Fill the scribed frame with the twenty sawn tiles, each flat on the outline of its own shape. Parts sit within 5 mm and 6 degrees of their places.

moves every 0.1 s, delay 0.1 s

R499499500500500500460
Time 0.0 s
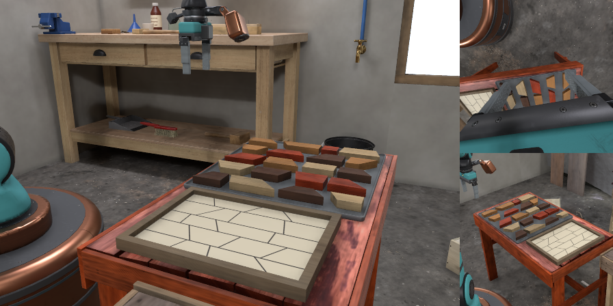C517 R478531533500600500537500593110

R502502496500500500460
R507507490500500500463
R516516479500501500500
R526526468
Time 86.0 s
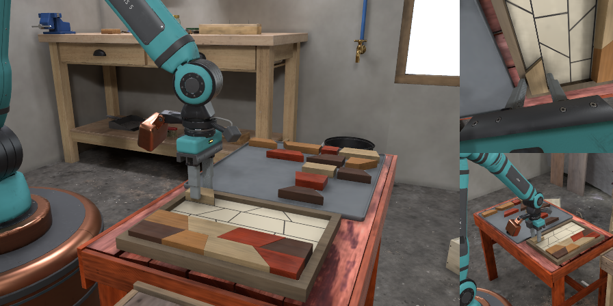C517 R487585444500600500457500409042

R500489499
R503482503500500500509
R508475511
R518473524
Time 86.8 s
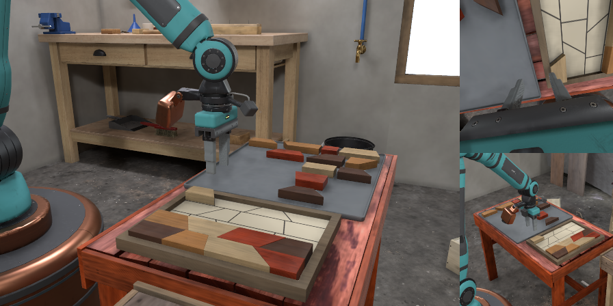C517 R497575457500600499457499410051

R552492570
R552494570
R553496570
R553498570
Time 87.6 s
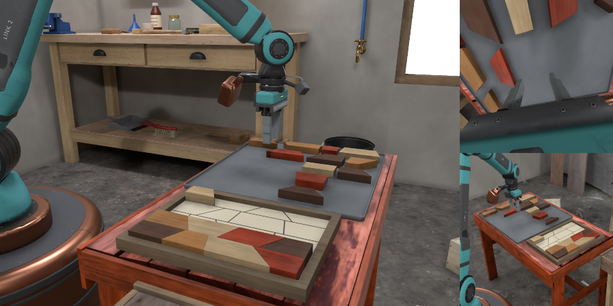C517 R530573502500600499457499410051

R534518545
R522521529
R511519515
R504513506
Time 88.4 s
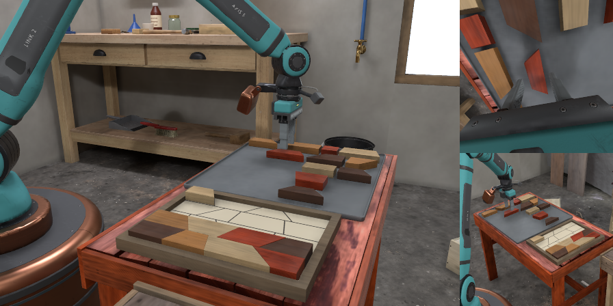C517 R541581517500600500458500409051

hold
hold
hold
R499497499
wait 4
R500507500
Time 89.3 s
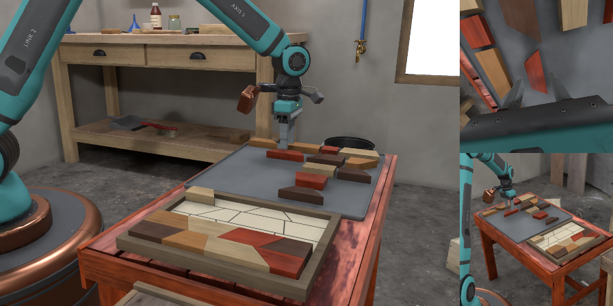C517 R541581517500600500458500409051

R500514500
R500517501
R499513500501500500489
R499507500
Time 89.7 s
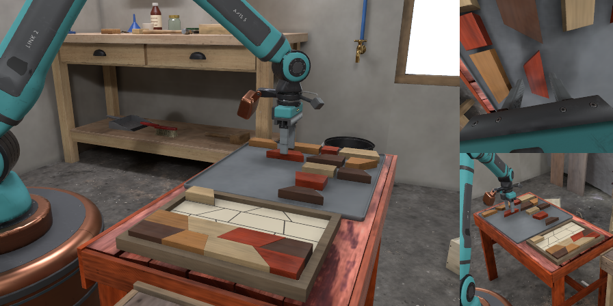C517 R542585517500600500457500409051

hold
R499501500
R499499500500500500484
R499499500
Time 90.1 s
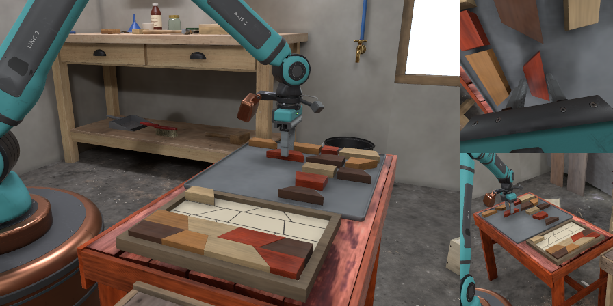C517 R542587517500600500458500409034

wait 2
R499498500
R499493500
R499487500
R499480499
R499476498500501500500
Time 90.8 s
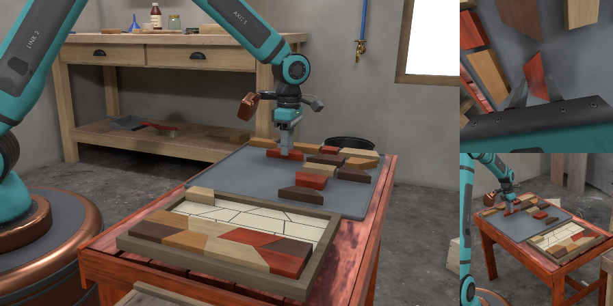C517 R541586518500600500458500409034

R496475493500507500500
R493475485500516500500
R486478472500531500500
R480481459500544500500
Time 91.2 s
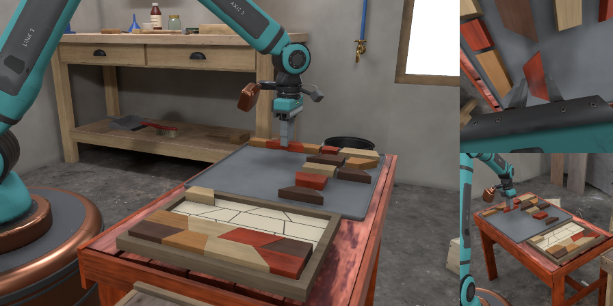C517 R541579516500600500452500412034

R475484449500555500500
R472486443500561500500
R471489441499564500500
R471492440499565500500
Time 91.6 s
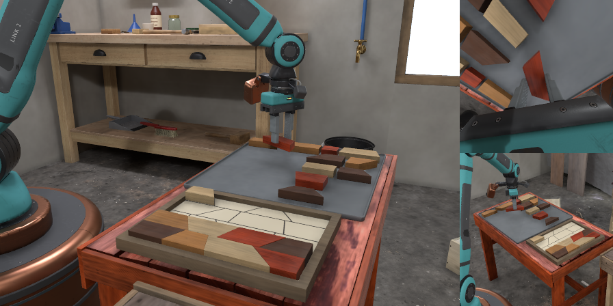C517 R534573501500600501413500451034

R471494440499566500500
R471495439500566500500
R470495440500566500500
R471495440499566500500
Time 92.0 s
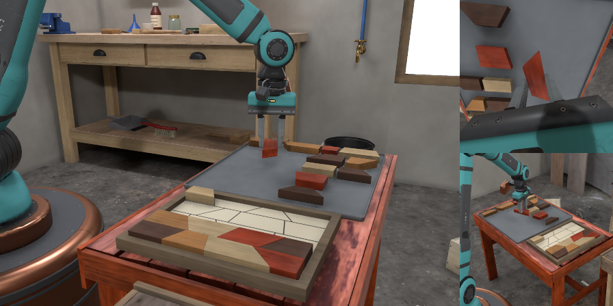C517 R525572482500600500403500522034

R470496440499565500500
R471497440499565500500
R471499440499565500500
R471501440499565500500
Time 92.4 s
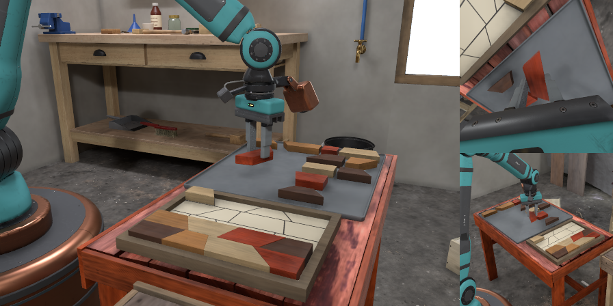C517 R516571462500600501443499582034

R472504442499563500500
R473507446499559500500
R478511456499548500500
R484514468499535500500
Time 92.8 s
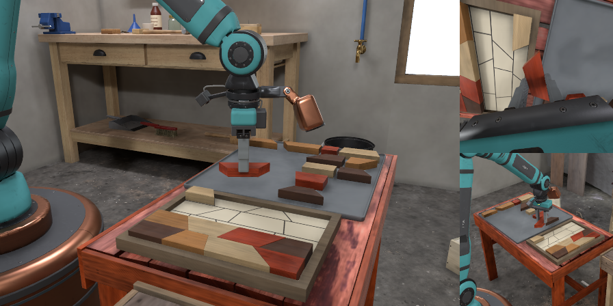C517 R508572443500600501511499599034

R491515481499520500500
R496514491
R498510498
R499505500
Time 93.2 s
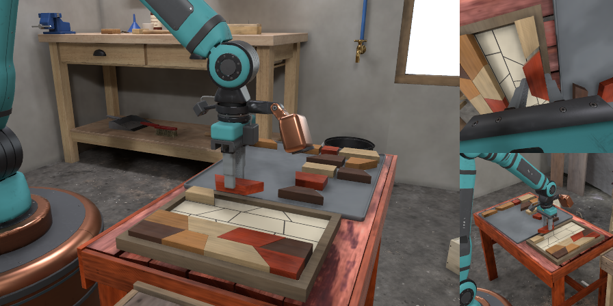C517 R504577435500600500542500591034

R499501501500500500500
hold
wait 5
R500502500
R499505500
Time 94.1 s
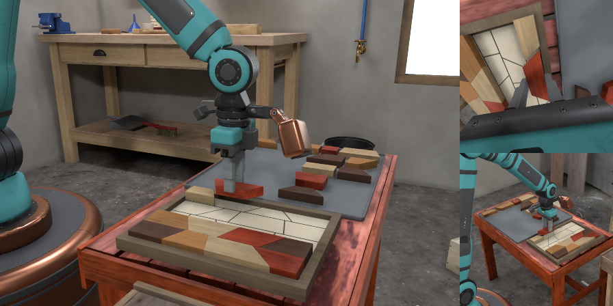C517 R504578435500600500542500591034

R499511500
R499515501
R499515502
R498512503
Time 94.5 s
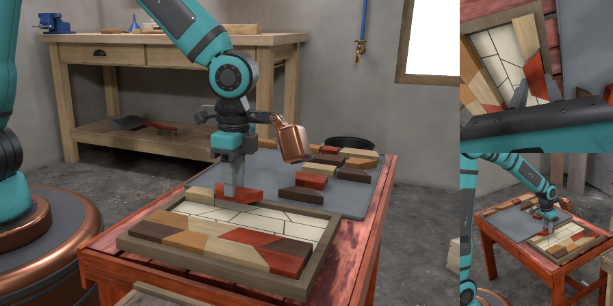C517 R504582435500600500542500591034

R497507504
R497503503
R498501502
hold
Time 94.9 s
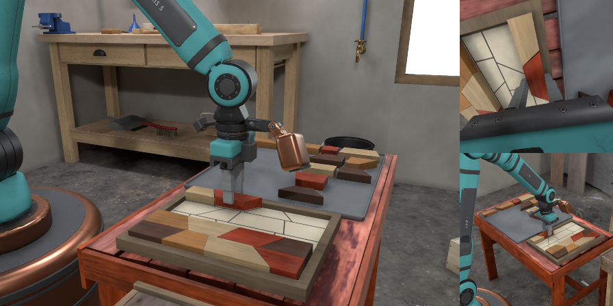C517 R503585436500600500542500591034

hold
R500499500500500500500
hold
hold
hold
R500499500500500500510
R500498500500500500508
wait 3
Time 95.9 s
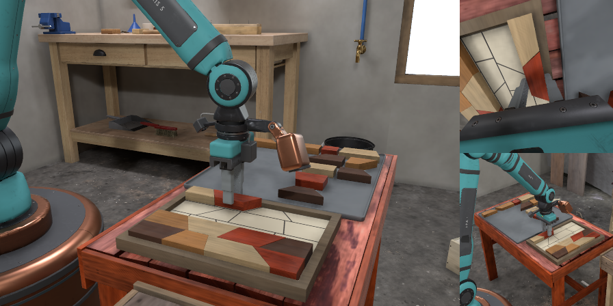C517 R503585436500600499542501591034

hold
R499497500
R499491500
R503484502500500499509
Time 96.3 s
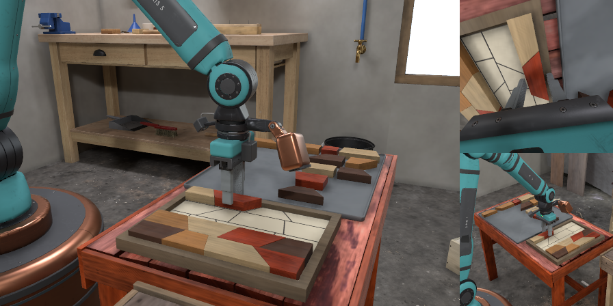C517 R503585436500600499542501591042

R513477505
R529475509
R550479515
R567485521
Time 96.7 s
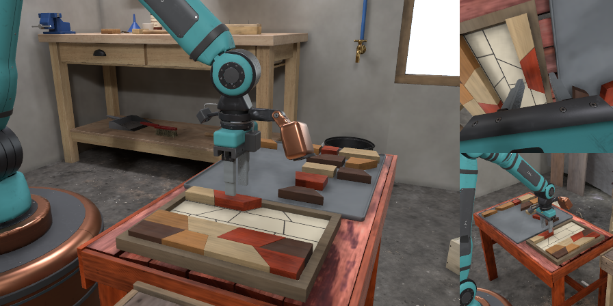C517 R507579437501600499542500591051

R578491525501500501500
R576497525
R562506520
R542513514
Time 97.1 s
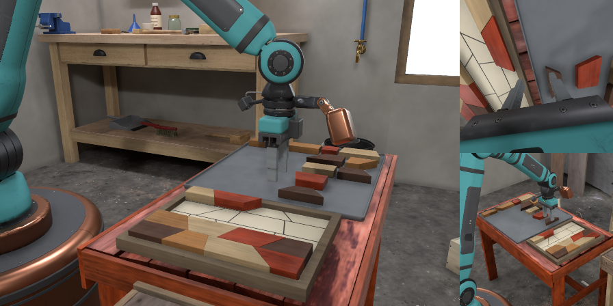C517 R530576444500600500542501591051

R523516508
R509513503
hold
hold
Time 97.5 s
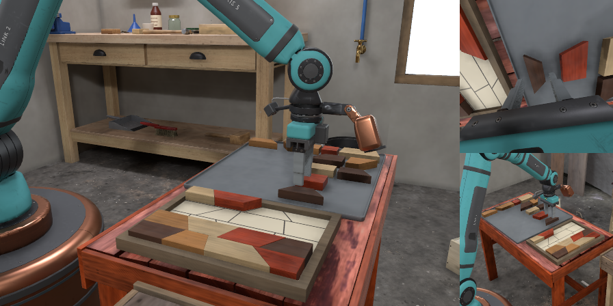C517 R541580448499600500542500591051

hold
R499499500
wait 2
R499505500
R499513500
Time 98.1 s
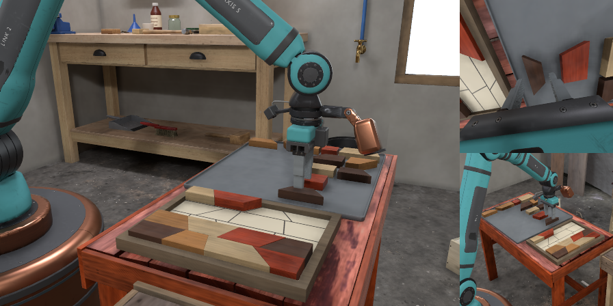C517 R541581448500600500542500591051

R499517500
R500515500500500499489
R499508500
R499503499
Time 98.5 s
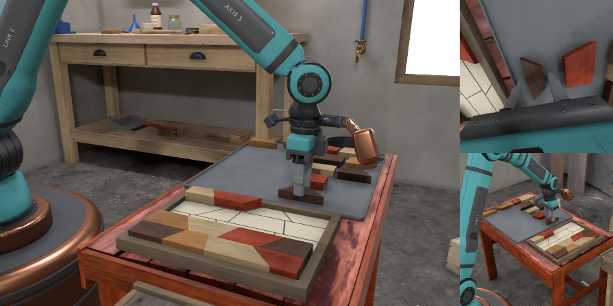C517 R541586448500600500542500591040

R499500499500500500500
R500499499500500500484
hold
hold
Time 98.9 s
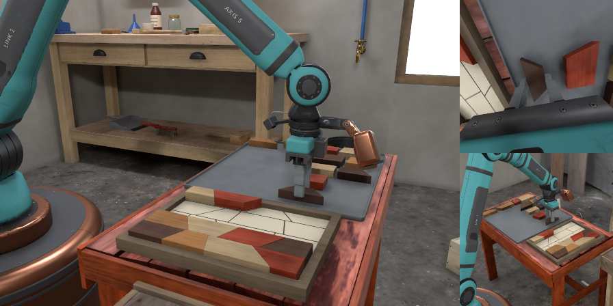C517 R541587448500600500542500591034

R499495500
R499489500
R499482500
R498477498
R484475483
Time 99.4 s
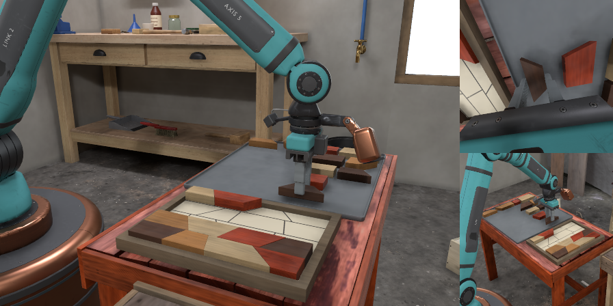C517 R541585448500600500542500591034

R465476462
R448480444
R441487437
R454497451
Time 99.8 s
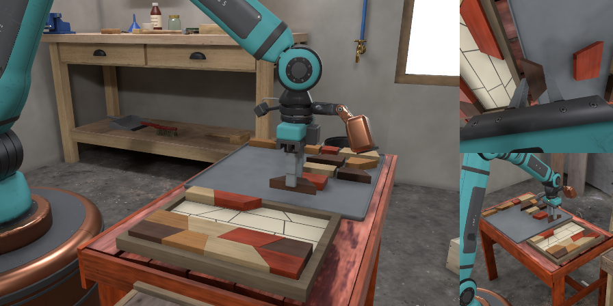C517 R533578439501600500542500591034

R473504471
R489507489
hold
hold
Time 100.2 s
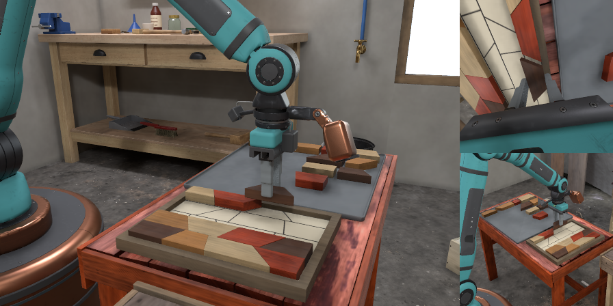C517 R521578427501600500542500591034

hold
R499501501
R499505501
R499511500
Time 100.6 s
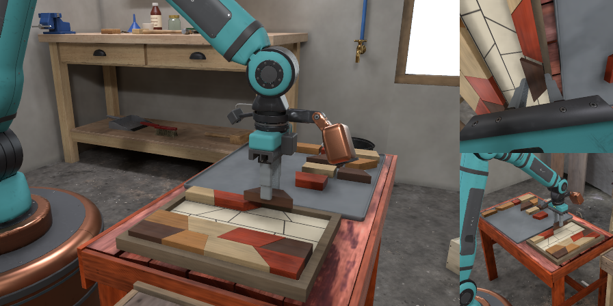C517 R521579426500600500542500591034

R500515500
R499515501
R499513503
hold
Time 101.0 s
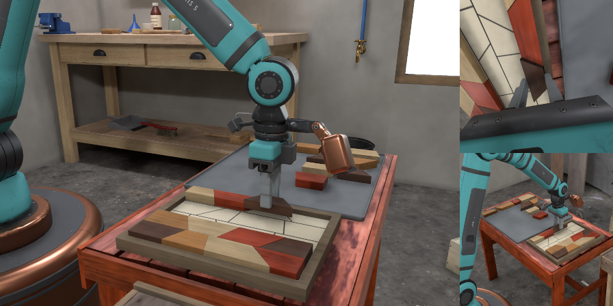C517 R521584427500600500542500591034

R499503502
R499500501
hold
hold
R499500501500500500510
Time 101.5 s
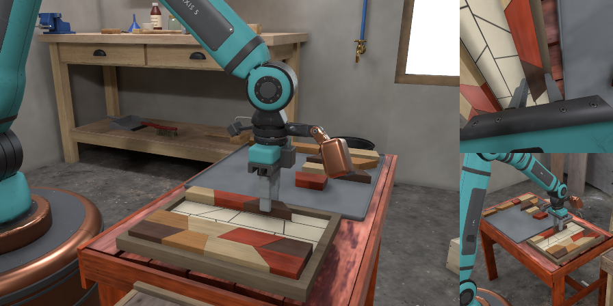C517 R521585427500600500543500590034

R499500501500500500508
hold
hold
R499495500
R500488499
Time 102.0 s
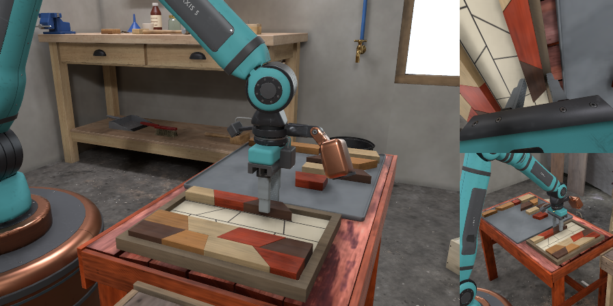C517 R521585428500600500543500591042

R501481505500496499509
R501477514500489499500
R502477531500477499500
R503478551500463500500
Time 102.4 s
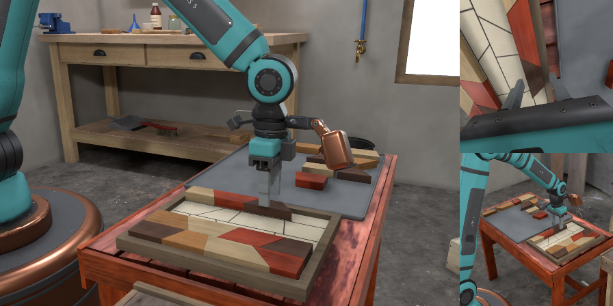C517 R521581429501600500539500592051

R504481568500450500500
R504485580500441500500
R504489585500436500500
R504491588500434500500
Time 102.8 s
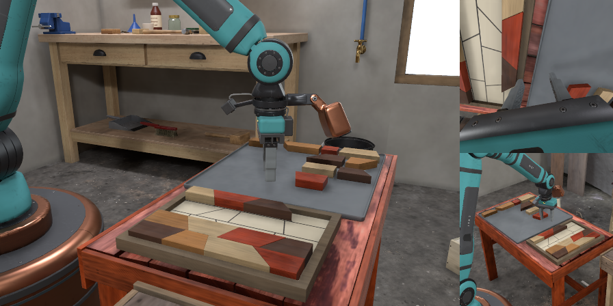C517 R522575447501600499492501600051

R504494588500434500500
R504495589501434501500
R504496589501434501500
R505497589501434501500
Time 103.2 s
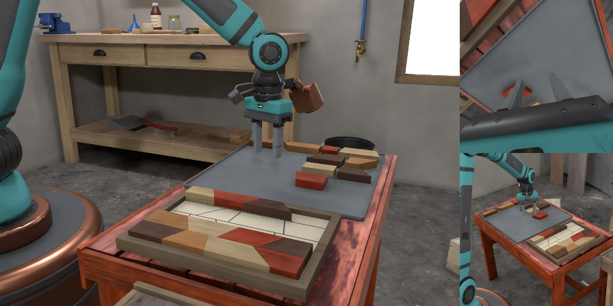C517 R523573476501600499427501568051

R505497588501434500500
R505498588501434500500
R504500589501434500500
R505502589500434500500
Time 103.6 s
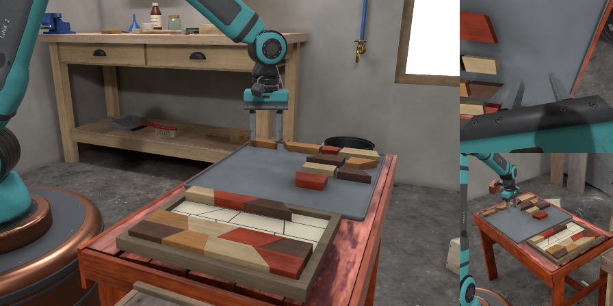C517 R525572504501600499400501500051

R504505587500436500500
R505507584500438500500
R504512573500446501500
R503517557501458501500
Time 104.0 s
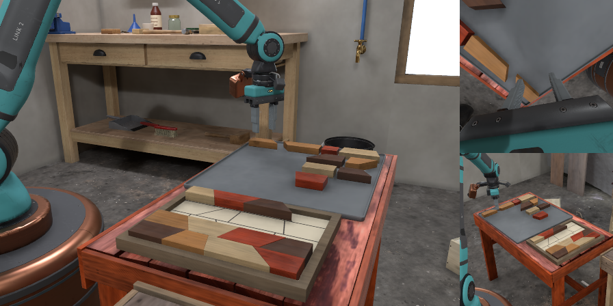C517 R526574532501600499425500434051

R501519537501472501500
R500517519
R500512507
hold
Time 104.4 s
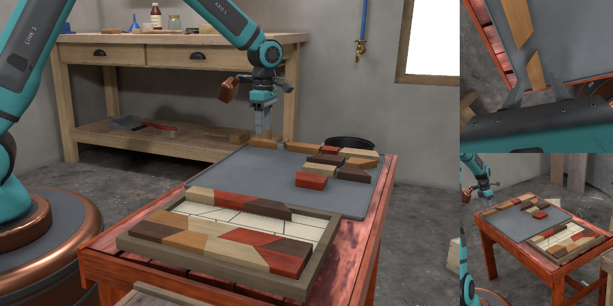C517 R527580548500600500456500410051

hold
R499499500
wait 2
R499506500
R499513499
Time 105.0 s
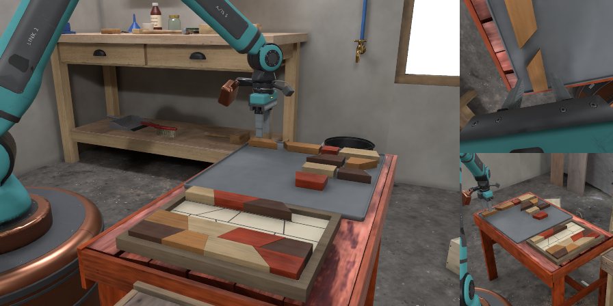C517 R527581548500600500457500410051

R499516499
R499513499500500500489
R499507500
hold
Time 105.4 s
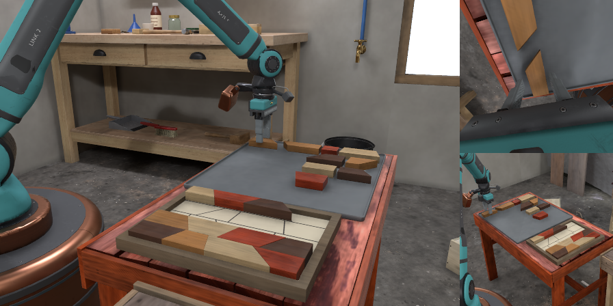C517 R527586548500600500457500410045

hold
R499499499500500500484
hold
hold
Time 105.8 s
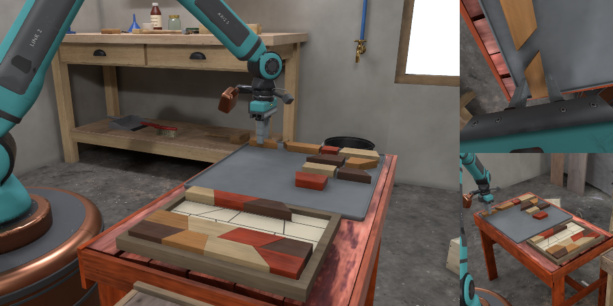C517 R527587548500600500457500410034

hold
R499498500
R499493500
R499487500
R499480500
R499476498500501499500
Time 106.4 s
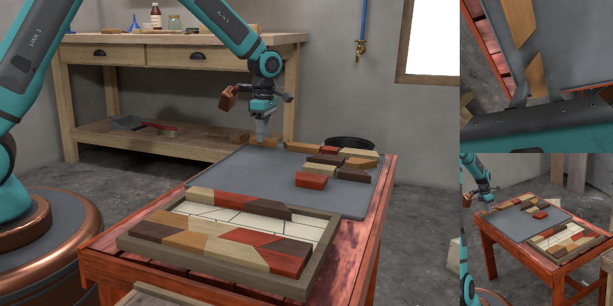C517 R527585548500600500457500410034

R500475491500506499500
R501477479500514500500
R503479460500527500500
R504482442500539500500
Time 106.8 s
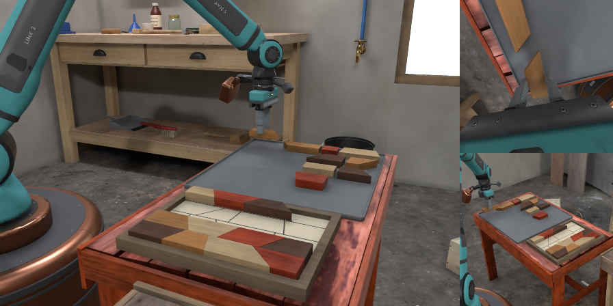C517 R527578545500600500450500414034

R505485428500550500500
R505487420500555500500
R506489417500558500500
R506491415499558500500
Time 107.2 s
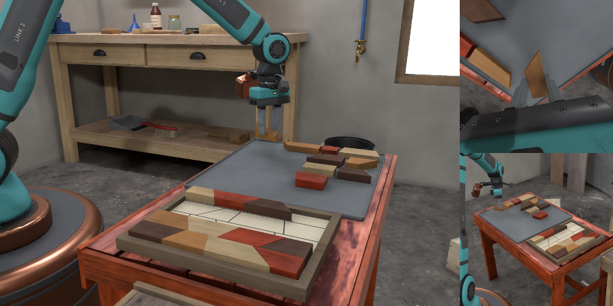C517 R529574522500600501412500453034

R506493415499558500500
R506494415499558500500
R506495415499559499500
R506496415499559499500
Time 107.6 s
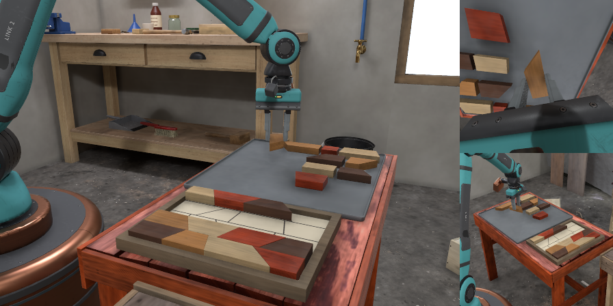C517 R532572495499600501401499516034

R506496415499559499500
R506497415499558500500
R506497415499558500500
R506499415499558500500
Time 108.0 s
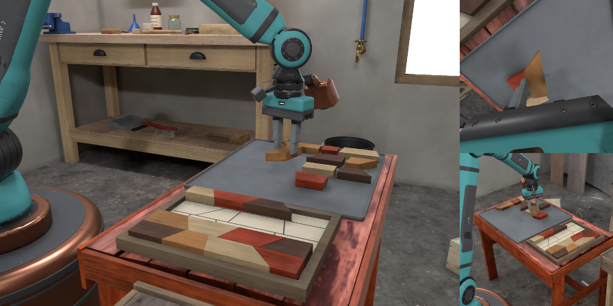C517 R534571468500600501433499574034

R506500415499559500500
R506502415499558500500
R506504418499556500500
R506507423499552500500
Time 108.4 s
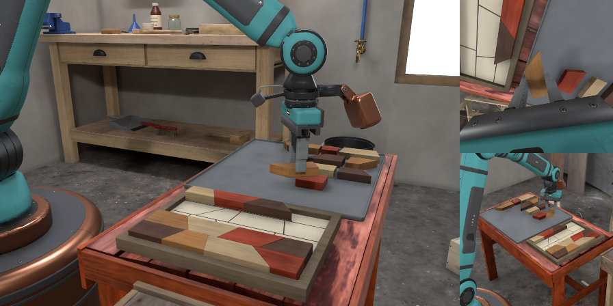C517 R537571440500600501493499600034

R504511438499543500500
R503514454499531500500
R501515474499518500500
R501514488
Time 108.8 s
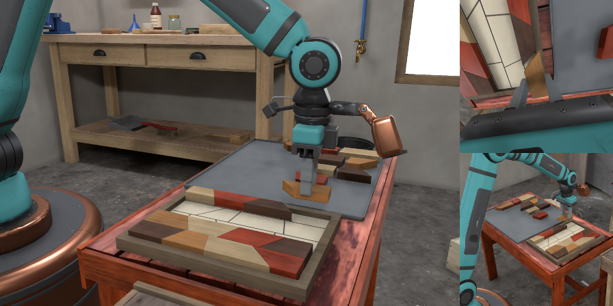C517 R539575421500600501539499592034

R501509496
hold
hold
hold
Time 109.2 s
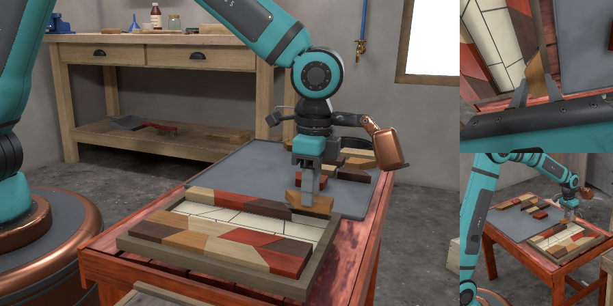C517 R539578419500600500543500590034

R499499501
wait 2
R499501500
R499504500
R499506500
R499507500
